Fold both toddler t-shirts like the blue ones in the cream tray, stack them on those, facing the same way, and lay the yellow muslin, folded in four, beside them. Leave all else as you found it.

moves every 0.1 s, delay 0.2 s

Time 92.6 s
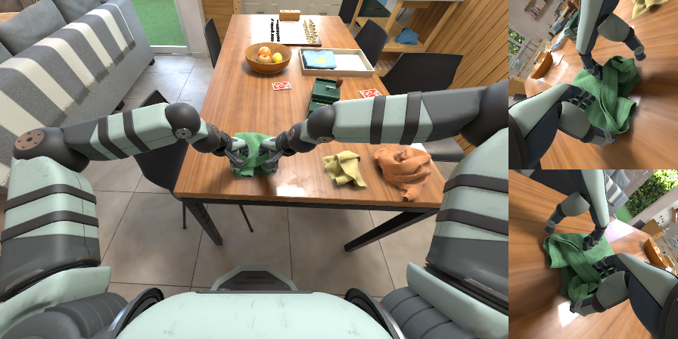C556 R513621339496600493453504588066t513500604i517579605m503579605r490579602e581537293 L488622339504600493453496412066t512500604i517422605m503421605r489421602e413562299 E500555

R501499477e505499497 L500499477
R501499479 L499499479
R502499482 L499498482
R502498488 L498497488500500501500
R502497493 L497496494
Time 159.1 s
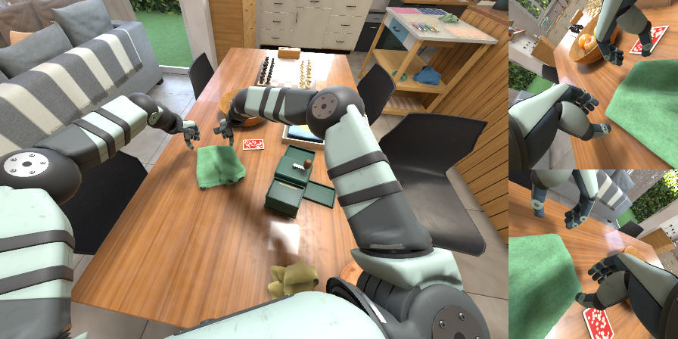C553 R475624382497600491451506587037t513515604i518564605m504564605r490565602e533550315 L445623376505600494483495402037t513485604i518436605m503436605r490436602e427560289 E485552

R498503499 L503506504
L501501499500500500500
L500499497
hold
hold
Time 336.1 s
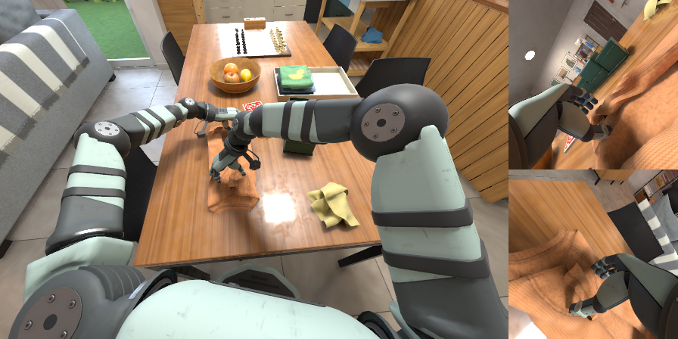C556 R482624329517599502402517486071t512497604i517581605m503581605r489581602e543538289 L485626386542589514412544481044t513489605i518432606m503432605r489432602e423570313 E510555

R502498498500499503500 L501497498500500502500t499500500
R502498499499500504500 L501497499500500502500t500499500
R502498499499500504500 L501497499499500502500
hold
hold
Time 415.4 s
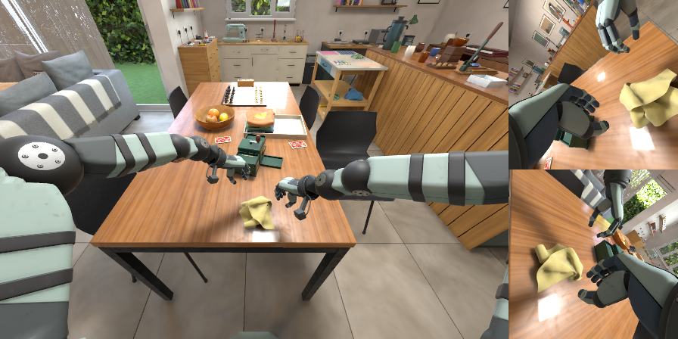C543 R524620341494600507439491579024t512521604i517558606m503558605r490558603e587535282 L489617363508600504411509455028t512481604i518440605m503441605r489440602e430544295 E500542

R490516492497495498500 L515514497499514503500
R490516494498496498500 L515515497499514503500
R490516495498497498500e490510512 L514514497499513503500
R491514495498497498500e491510511 L513512497500511503500
R493510496498497498500 L510509498500508502500
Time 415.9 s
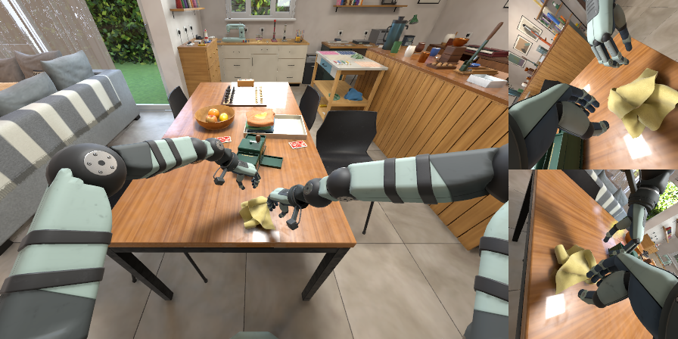C543 R518629338498600502432497573024t512521604i517558606m503558605r490558603e582539288 L497625362503600500402503480028t512481604i518440605m503441605r489440602e440552300 E500542

R495507497 L506506498500506501500
R497504498 L502503498
hold
L500499499
hold
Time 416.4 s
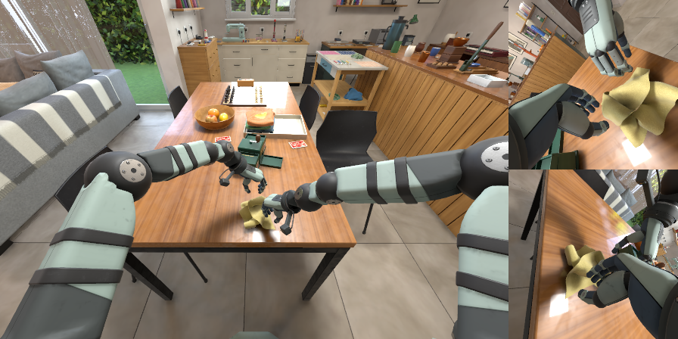C543 R516634336500600500430500571024t512521604i517558606m503558605r490558603e579540290 L500629361500600500400500491028t512481604i518440605m503441605r489440602e444555302 E500542

hold
R500500499 L497498498498498500500
R500502499 L493496498496496500500
R499505499500499500500 L489494497494493499500
R499506500 L487493497493490499500
R499506500 L486492496492489499500
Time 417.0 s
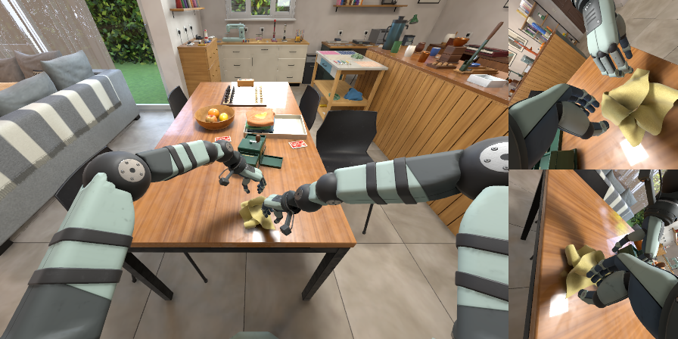C543 R516635336500600500430500571024t512521604i517558606m503558605r490558603e579541290 L499628361501600496401500487028t512481604i518440605m503441605r489440602e442555302 E500542

R500506499 L487492496491490498500
R500506499 L487493496491490498500
R500506499 L486493496492489498500
R500506500 L486493496492490497500
R500506499500499500500 L486492497492490496500
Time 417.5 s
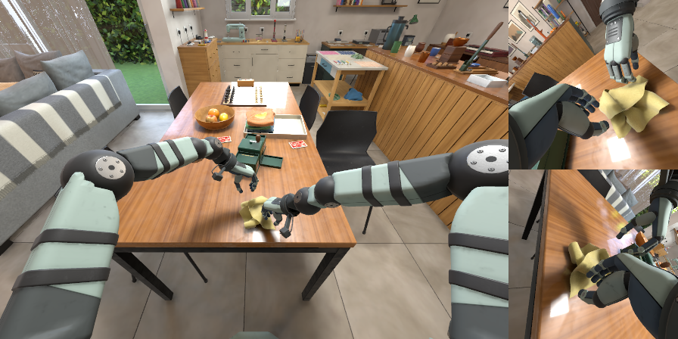C543 R515638337500600500429500571024t512521604i517558606m503558605r490558603e579543292 L492625359506598481405500468028t512481604i518440605m503441605r489440602e435553300 E500542

R500506499 L486493496492490496500
R500506499 L486493496493490497500
R500506499 L487493496493490497500
R500505499 L489494496494491497500
R500504499 L491496497496493497500
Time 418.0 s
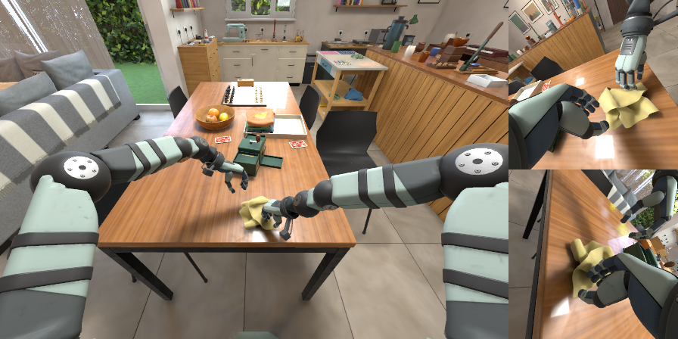C543 R516642337500600500429500570024t512521604i517558606m503558605r490558603e579546293 L485621357517594470413500451028t512481604i518440605m503441605r489440602e426553298 E500542

R500502500 L494497498497496498500
L497498498498498499500
hold
hold
hold
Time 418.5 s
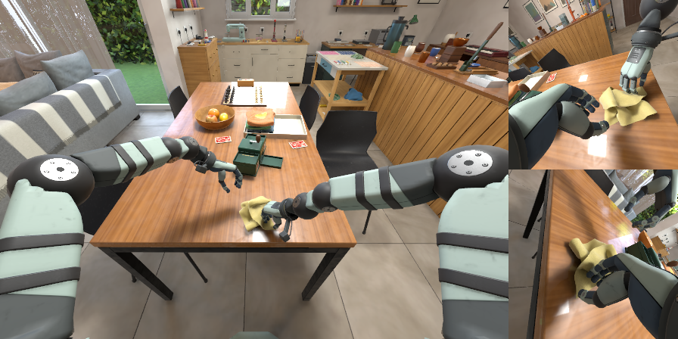C543 R516644337500600500429500570024t512521604i517558606m503558605r490558603e578547294 L481620356524591465418500443028t512481604i518440605m503441605r489440602e422553296 E500542

hold
R500500499
R500501499
R500502499
R500503499
R500503499
R500502499
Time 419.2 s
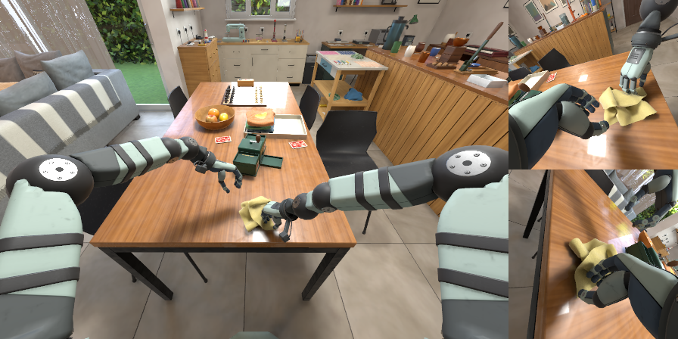C543 R516644337500600500429500570024t512521604i517558606m503558605r490558603e578547294 L482620356523591465418500443028t512481604i518440605m503441605r489440602e422553296 E500542

R500502499
R500502499
R500502499
Rm500500501
Ri500501500
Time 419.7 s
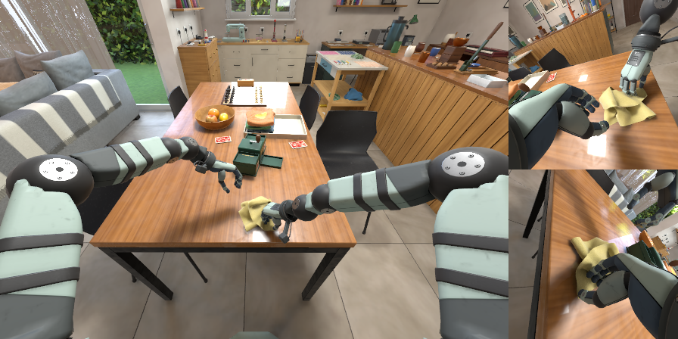C543 R515646337500600500429500570024t512521604i517557606m503558605r490558603e578548295 L482620356523591465418500443028t512481604i518440605m503441605r489440602e422553297 E500542

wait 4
Rt500503500i500497500m500497500r500496500
R501502498t500505500i500495500m500495500r500494500
hold
Rt500504500i500495500m500495500r500494500
Rt500504500i500495500m500495500r500494500
Ri500495500m500495500r500494500
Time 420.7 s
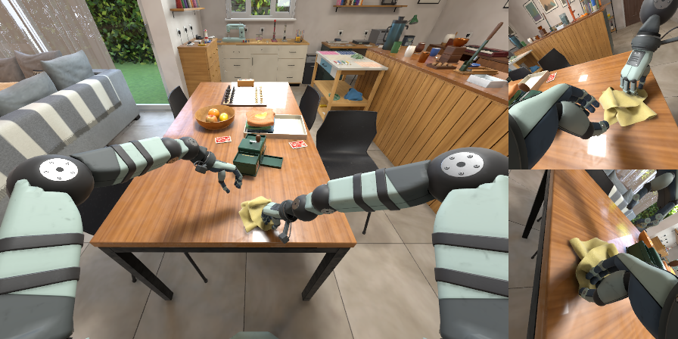C543 R515646337500600500429500570015t512525604i517553605m503552605r490552603e578548295 L482620356523591465418500443028t512481604i518440605m503441605r489440602e422553297 E500542

R501503498t500504500i500494500m500495500r500494499
Rt500504500i500494500m500495500r500494499
R502503498t500504500i500494500m500495500r500494500
Rt500504500i500494499m500495500r500495500
R502502498t500505500i500493498m500495500r500495500
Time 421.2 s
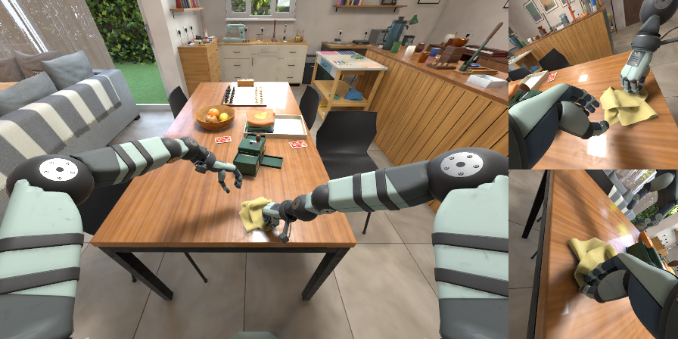C543 R515645337500600500429499570002t512530604i517545606m503545605r489543602e578548295 L482620356523591465418500443028t512481604i518440605m503441605r489440602e422553297 E500542

Rt500505500m500495500
Rt500505500m500495500
R501503498t500507499m500499499
Rt500509499m500500499
R502503498t501512496i500497499m501496498
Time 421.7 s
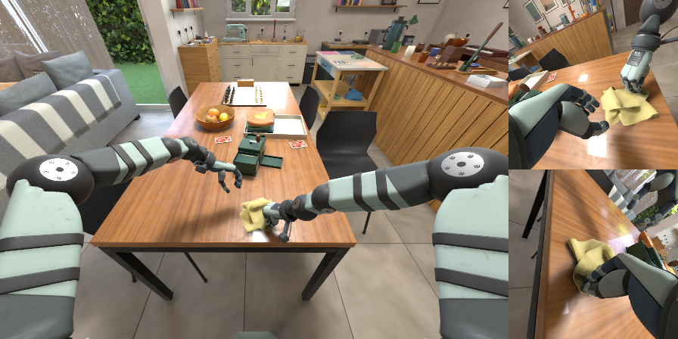C543 R515645337500600500429500570000t512532606i518541605m503541606r489538602e578548295 L482620356523591465418500443028t512481604i518440605m503441605r489440602e422553297 E500542

Rt503525489i499489495m501491496
R501502499t505537478i497480489m502485493
Rt505539476i496479488m501485492
R501502498t505534478i494481489
Rt505527482i496481489m502490494
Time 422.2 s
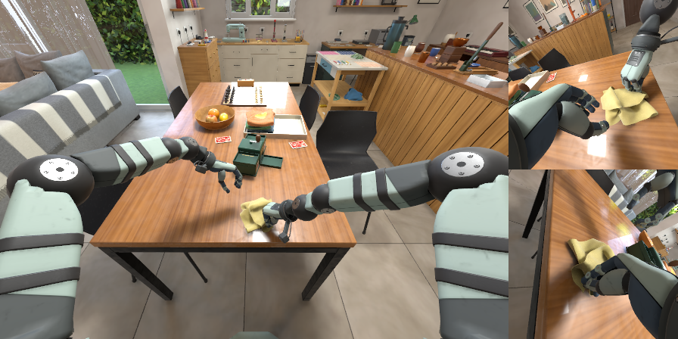C543 R516646337500600500429500570000t511550600i518538604m504534603r489538602e578548295 L482620356523591465418500443028t512481604i518440605m503441605r489440602e422553297 E500542

R500501499t506521485
hold
hold
R501502499m501495497
hold
hold
hold
R501503499
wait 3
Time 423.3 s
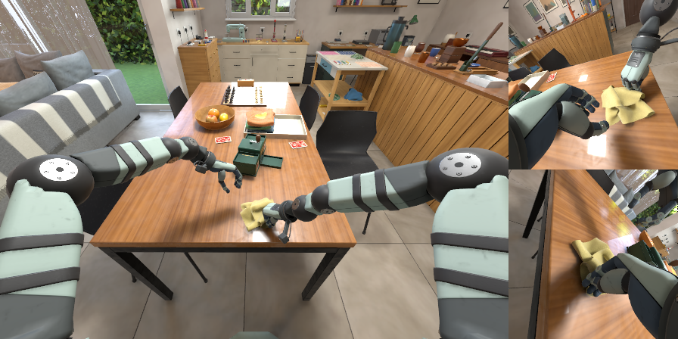C543 R515646337500600500429500570000t511551599i518537603m504533602r489538602e578549296 L482620356523591465418500443028t512481604i518440605m503441605r489440602e422553297 E500542

R501496499500500500500 L496498499498498498500t500504500i500496500m500496500r500496500
R501489499501501500500 L491497498495496496500t500506500i500494500m500494500r500494500
R499480500502503501500 L485497496492494494500r500495500
R499473500503504502500 L482496495491492493500
R499470501503505503500 L482495495491491492500
R499470502504505503500 L484496496491492492500
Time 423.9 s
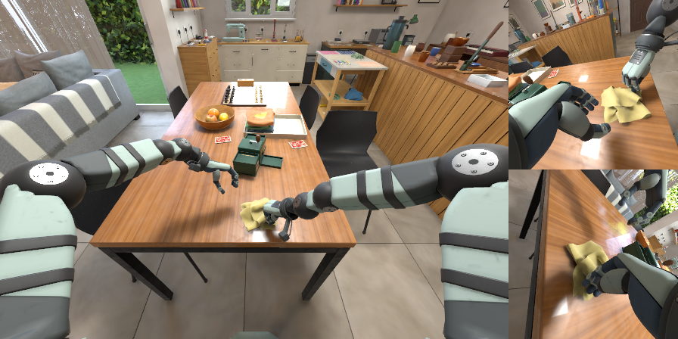C543 R515639337498600502431497572000t511551599i518537603m504533602r489538602e579544292 L476618355534585459423500437039t512486604i518435605m503435605r489434602e416556295 E500542

R499470502504506504500 L487497496492492492500
R500469503505507504500 L489497497492492493500
R500468504506507505500t502490504i500503501m500508502r500504500 L489498496493493493500
R499467505508508505500 L489498495494493492500
R499467505509510506500t502491504i500501501e505490489 L491497495494493492500
